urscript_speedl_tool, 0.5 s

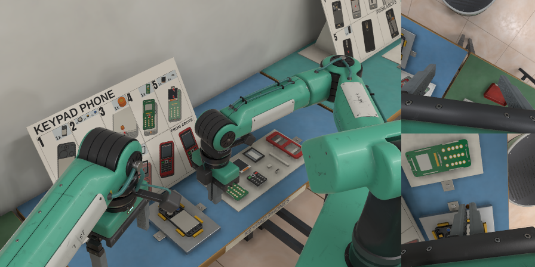R 35 926 869, 0 100 0, 68 0 -74, 6. L -129 720 558, 0 100 0, -46 0 -89, 110. Camera 987, 0 64 77, 100 0 0

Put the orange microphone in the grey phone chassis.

speedl(in_tool([-0.144, 0.024, 0.032, 0.01, 0.00, -0.01]), a=5) # right
rq_move(238) # right
speedl(in_tool([0.000, 0.001, 0.000, 0.00, 0.00, 0.00]), a=5) # left
rq_move(0) # left
